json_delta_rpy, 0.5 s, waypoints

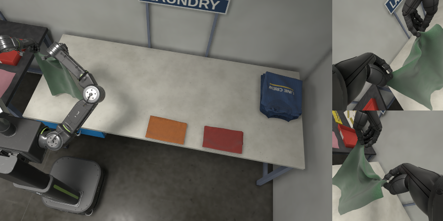R 551 -73 1283, 8 4 -100, 86 50 9, 0, tips 13 42 101, 22 52 106, 3 41 102, -11 42 103, -23 43 92. L 551 83 1282, 8 -2 -100, -95 31 -9, 0, tips 15 -37 101, 19 -51 106, 3 -49 104, -10 -44 103, -23 -45 92. Base. Camera -279 -820 2467, 45 6 -89, 18 -98 2

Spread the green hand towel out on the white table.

{"right": {"position": {"x": 0.8, "y": 2.1, "z": -0.1}, "rotation": {"roll": -0.1, "pitch": 0.1, "yaw": 0.0}, "thumb": {"thumb_x": 2.7, "thumb_y": 18.7, "thumb_z": -10.8}, "index": {"index_x": -4.9, "index_y": -19.4, "index_z": -7.8}, "middle": {"middle_x": 0.2, "middle_y": -1.6, "middle_z": -0.9}, "ring": {"ring_x": 0.0, "ring_y": -0.1, "ring_z": 0.0}}, "left": {"position": {"x": 0.8, "y": 2.1, "z": -0.3}, "rotation": {"roll": -0.1, "pitch": 0.1, "yaw": 0.0}, "thumb": {"thumb_x": 1.0, "thumb_y": -19.0, "thumb_z": -10.1}, "index": {"index_x": -2.1, "index_y": 17.6, "index_z": -7.3}, "middle": {"middle_x": 1.0, "middle_y": 5.9, "middle_z": -2.9}, "ring": {"ring_x": 0.0, "ring_y": -0.4, "ring_z": 0.0}, "little": {"little_x": 0.0, "little_y": 0.1, "little_z": 0.0}}, "base": {"forward": -14.3, "left": -18.9, "turn_left": 0.0}}
